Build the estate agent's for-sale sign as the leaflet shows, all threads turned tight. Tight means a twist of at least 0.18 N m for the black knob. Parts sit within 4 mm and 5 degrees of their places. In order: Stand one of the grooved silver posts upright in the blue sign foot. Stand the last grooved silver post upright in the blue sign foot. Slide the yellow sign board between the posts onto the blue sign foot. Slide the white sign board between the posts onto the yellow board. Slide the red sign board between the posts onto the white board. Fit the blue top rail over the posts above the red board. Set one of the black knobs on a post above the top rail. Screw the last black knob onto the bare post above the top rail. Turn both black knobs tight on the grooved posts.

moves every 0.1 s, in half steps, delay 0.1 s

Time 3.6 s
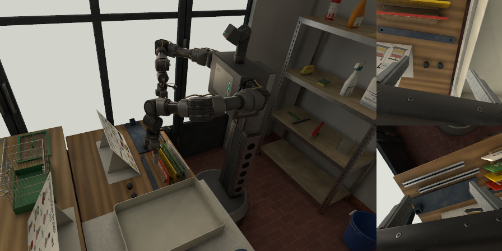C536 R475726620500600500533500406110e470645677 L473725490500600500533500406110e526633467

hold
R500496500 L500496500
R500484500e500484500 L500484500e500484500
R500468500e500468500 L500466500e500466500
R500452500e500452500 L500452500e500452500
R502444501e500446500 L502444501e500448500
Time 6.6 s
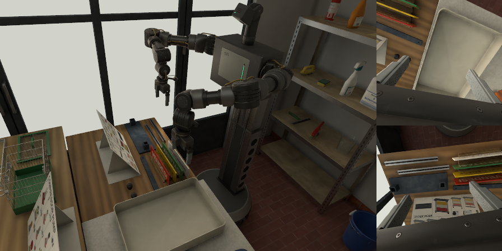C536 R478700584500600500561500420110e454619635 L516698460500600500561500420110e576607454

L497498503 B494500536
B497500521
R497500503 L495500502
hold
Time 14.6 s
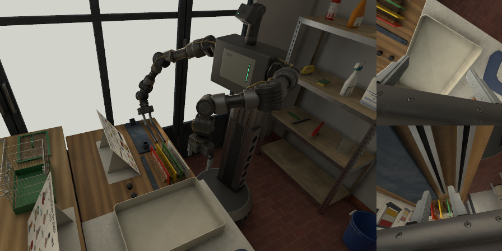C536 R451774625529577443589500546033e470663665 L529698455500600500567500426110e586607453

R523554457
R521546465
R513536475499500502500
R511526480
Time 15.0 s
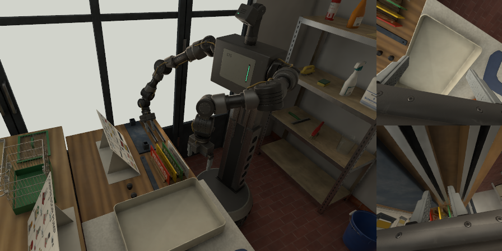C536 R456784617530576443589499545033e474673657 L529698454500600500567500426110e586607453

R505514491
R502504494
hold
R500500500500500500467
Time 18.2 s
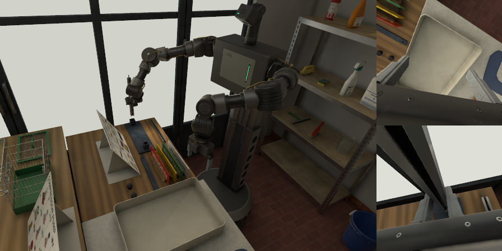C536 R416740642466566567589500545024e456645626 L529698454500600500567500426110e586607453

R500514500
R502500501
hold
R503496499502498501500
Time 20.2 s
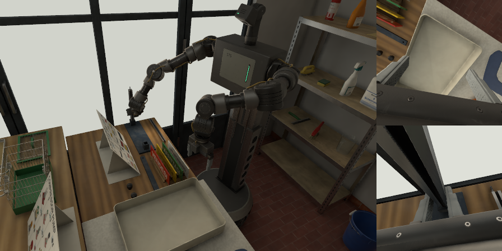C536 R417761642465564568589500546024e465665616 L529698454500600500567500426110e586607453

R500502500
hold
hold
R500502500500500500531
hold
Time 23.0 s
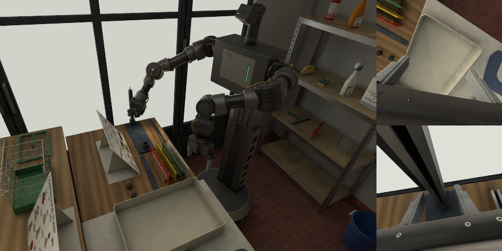C536 R420760638459567562583499556055e461658623 L529698454500600500567500426110e586607453

R553488457467476485500
R559496463453492476500
R558506473445504469500
R555518483442508465500
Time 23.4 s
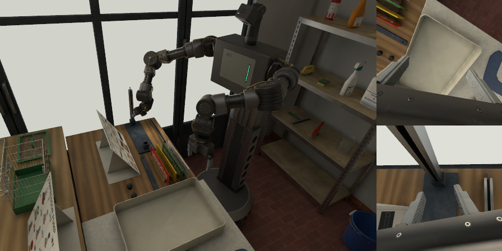C536 R431758630462584538575505566055e458648643 L529698454500600500567500426110e586607453

R556530492441508463500
R562540498441508461500
R571544503445510458500
R573544508445510458500
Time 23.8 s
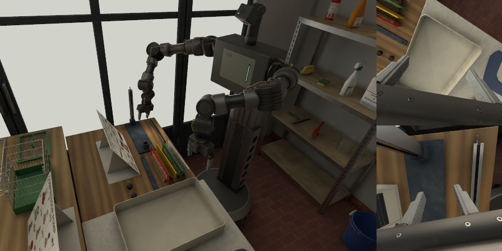C536 R443764628487599503581509558055e463645664 L529698455500600500567500426110e586607453

R571532509445510458500
R563518513444508460500
R554504510444508460500
R548500508447510463500
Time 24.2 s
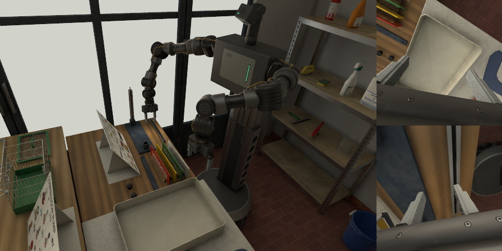C536 R455770630510595472586506551055e467648672 L529698454500600500567500426110e586607453

R538502500458508469500
R529508495470506477500
R517508493483502488500
R508504496
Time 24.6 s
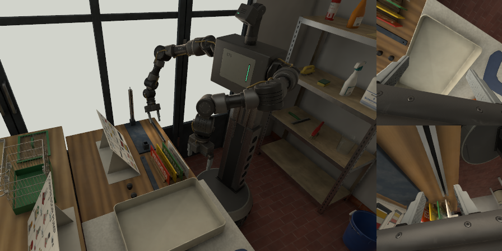C536 R463770630527579445589500545055e472655675 L529698455500600500567500426110e586607453

R501500498498500499500
hold
hold
R506516487
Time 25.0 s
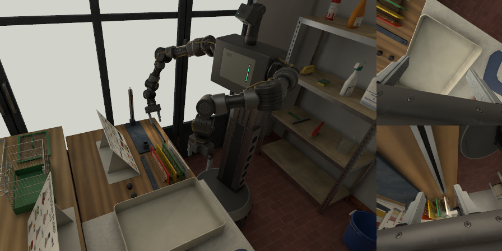C536 R464771629529576442589500545055e473656675 L529698454500600500567500426110e586607453

R515534475e498528474
R522550461
R521554457
R523552457
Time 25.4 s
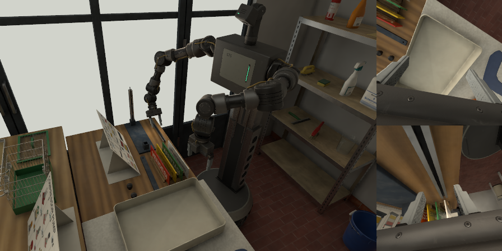C536 R467778624529576442589500545055e473661671 L529698454500600500567500426110e586607453

R519546464
R515536475
R511526480
R506514489
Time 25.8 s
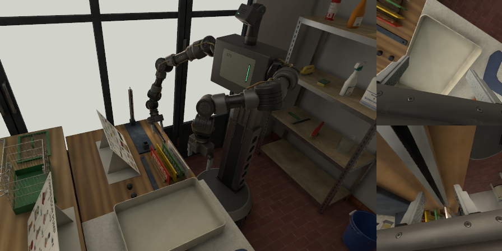C536 R470787617529576442589500545055e475670664 L529698454500600500567500426110e586607453

hold
R500500500
R500500500500500500460
R500500500500500500460
R500500500500500500460
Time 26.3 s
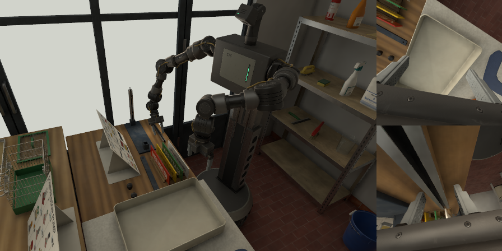C536 R471788616529576442589500545055e476672663 L529698454500600500567500426110e586607453

R500498500500500500460
R500498500500500500471
hold
hold
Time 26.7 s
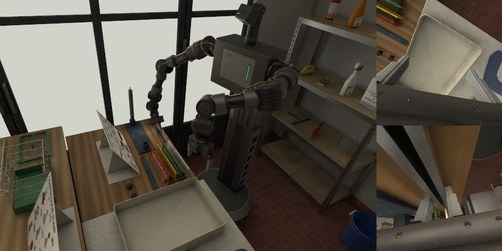C536 R471788616529576442589500545024e476672663 L529698454500600500567500426110e586607453

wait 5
R500470500
R503444499499498502500
R504426493496486511500
R510426484488472523500
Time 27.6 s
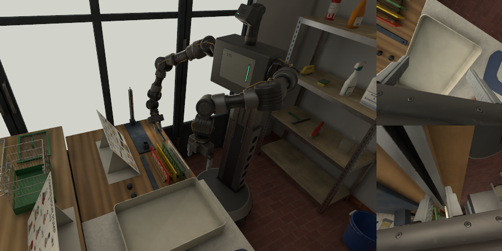C536 R471783616529577442589500545024e474667666 L529698454500600500567500426110e586607453

R511438474483460532500
R514452467481454538500
R511462462479452542500
R507466460479452542500e484474490
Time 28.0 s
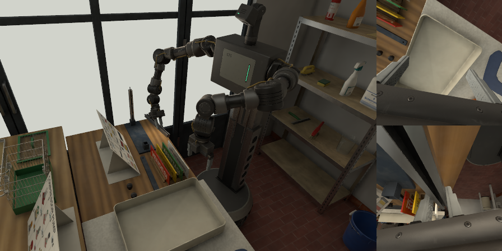C536 R473770611527576442570526567024e469655671 L529698454500600500567500426110e586607453

R501468460478454541500e487480489
R497466459478454541500
R492466461478454541500
R486462459478452541500
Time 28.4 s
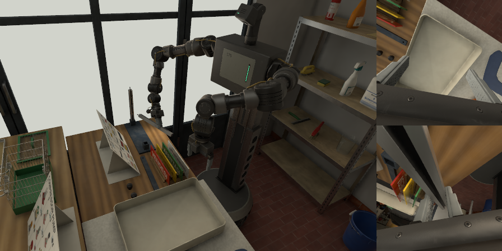C536 R473764603525575439534553578024e467652668 L529698454500600500567500426110e586607453

R478460459478454541500
R472458459478454541500
R469456460478454541500
R467454461478454541500
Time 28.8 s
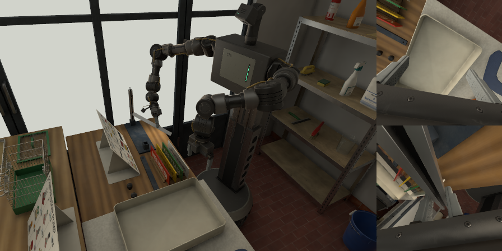C536 R469757596525573436497567574024e465649667 L529698454500600500567500426110e586607453

R466454463477454543500
R465456465478454541500
R467458466478452541500
R469460466478452541500
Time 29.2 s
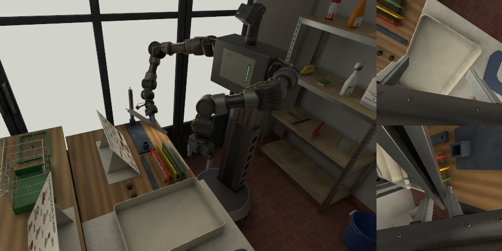C536 R463748588526570433455570556024e463644664 L529698454500600500567500426110e586607453

R474462470478454541500
R476464473478454541500e494492492
R479466476478454541500e494496492
R481470476476454540500
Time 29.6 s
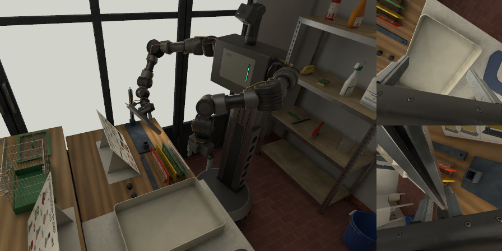C536 R456740581529567432420556521024e460641661 L529698454500600500567500426110e586607453

R484472478475452542500
R486478478477452543500e493494483
R487484481477454543500e495498484
R489490482478456541500e493500478
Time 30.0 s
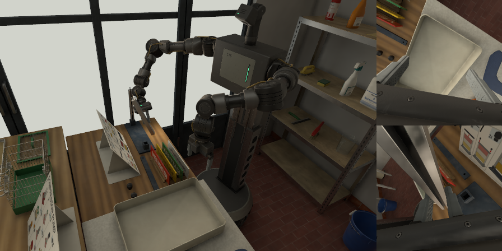C536 R453736577532565431407535489024e459639658 L529698454500600500567500426110e586607453

R491508484480458540500e493506470
R494524487481462536500e497520472
R496540494488476523500e503536478
R501546498
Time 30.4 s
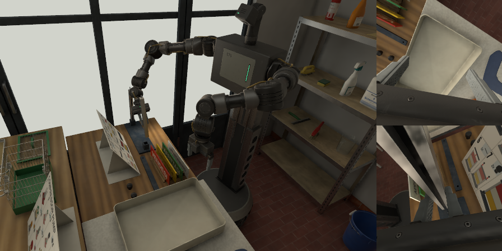C536 R451738574535564432410502456024e458643652 L529698454500600500567500426110e586607453

R502532501
R502512501499500502500
hold
hold
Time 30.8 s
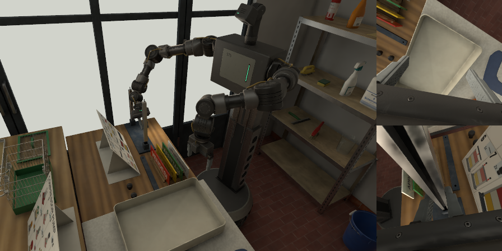C536 R451744574535564432411500454024e459646650 L529698454500600500567500426110e586607453

hold
R500510500
R500522500
R502528501
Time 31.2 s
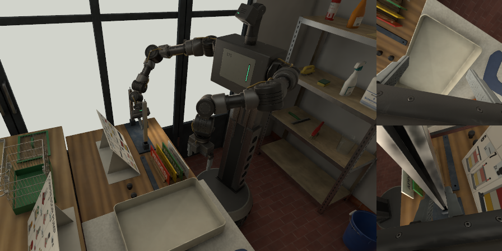C536 R451745574535565432411500454024e459648649 L529698454500600500567500426110e586607453

R500526500
R502526501
R500528500
R502530501
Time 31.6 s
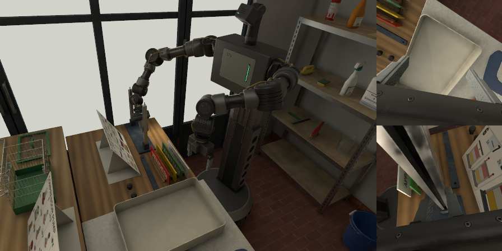C536 R451751574535564432411500454024e460653647 L529698454500600500567500426110e586607453

R500534500
R500534500
R500530500
R500524500
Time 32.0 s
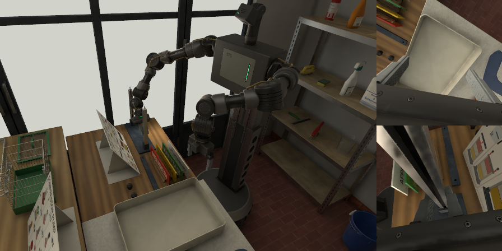C536 R451758574535564432411500454024e462659644 L529698454500600500567500426110e586607453

R500518500
R500508500
hold
hold
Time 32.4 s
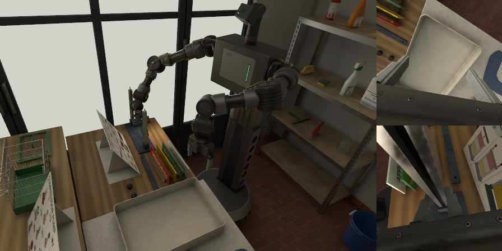C536 R451761574535564432411500454024e463661642 L529698454500600500567500426110e586607453

hold
R499502502500500500531
hold
hold
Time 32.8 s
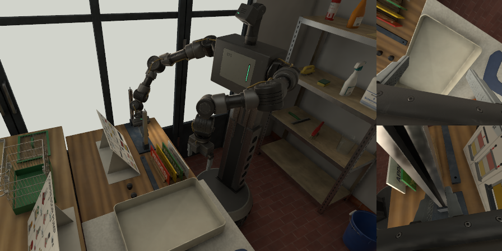C536 R451761574535564432411500454029e463661643 L529698454500600500567500426110e586607453

hold
hold
hold
hold
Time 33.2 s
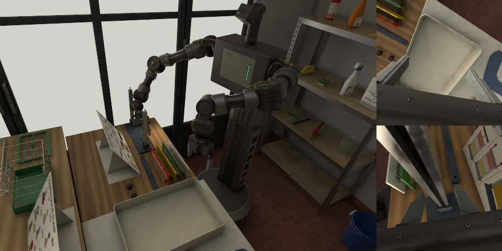C536 R451761574535564432411500454055e463661642 L529698454500600500567500426110e586607453

hold
hold
hold
hold
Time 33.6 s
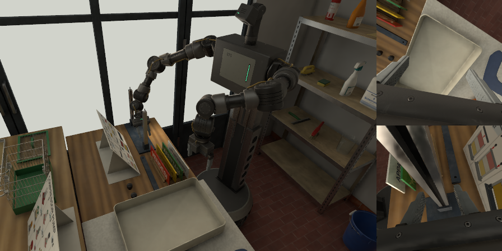C536 R451761574535564432411500454055e463661642 L529698454500600500567500426110e586607453

hold
hold
hold
hold
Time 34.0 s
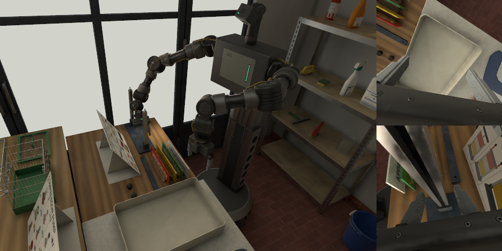C536 R451761574535564432411500454055e463661643 L529698454500600500567500426110e586607453

hold
hold
R499498502502502501500
R496494518506514502500
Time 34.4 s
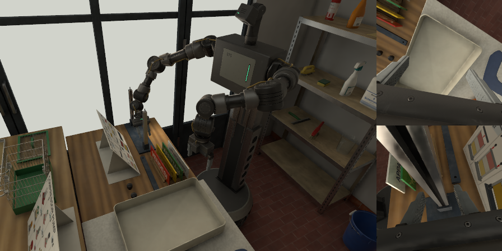C536 R451761574534565432411500455055e463661643 L529698454500600500567500426110e586607453

R493488538509526503500
R489484556513536505500
R492480561515536505500
R510478556516524508500
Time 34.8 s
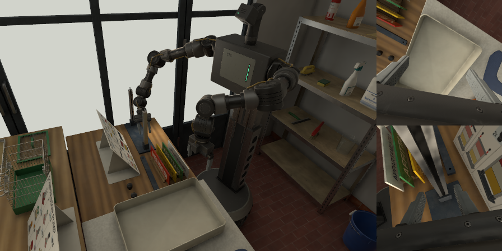C536 R450759582520570432404500472055e463656652 L529698454500600500567500426110e586607453

R535476546520506511475
R569472526528496518500
R596468503535490522500
R613466473537488523500
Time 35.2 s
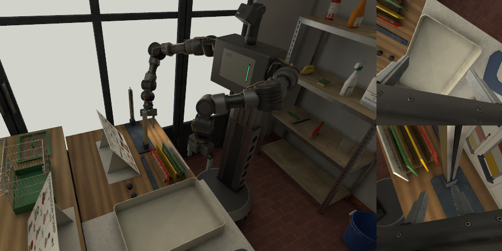C536 R459754589509581443403495477038e463646663 L529698455500600500567500426110e586607453

R609468446534486518500e472488427
R593472413530486512500
R569478390523486506500
R552478374520488503500
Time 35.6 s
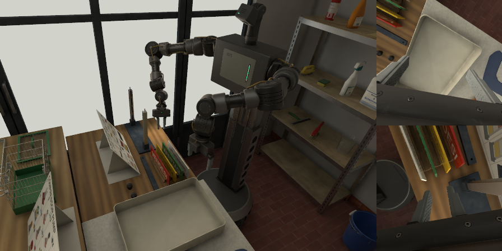C536 R479748578503593462407490466030e458642653 L530698455500600500567500426110e586607453

R538476369521490501500
R527472372527492503500e507472301
R522470374530492504500e525460297
R517472388532492507500e546466311
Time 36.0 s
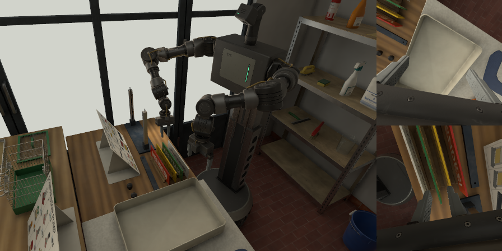C536 R486743552504597478409494458030e456641617 L529698455500600500567500426110e586607453

R513482401532492507500
R509500429525494507500
R505514455518496504500
R502516482509498503500
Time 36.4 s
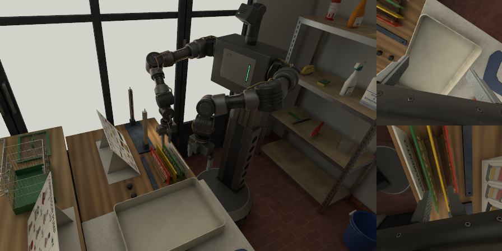C536 R488741534501600497412499453030e466636584 L530698454500600500567500426110e586607453

hold
hold
hold
hold
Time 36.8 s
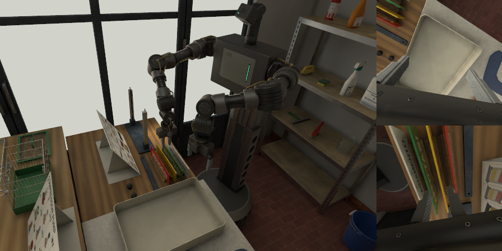C536 R488742533500600500412500453030e470637579 L529698455500600500567500426110e586607453

hold
hold
R497502501
hold
hold
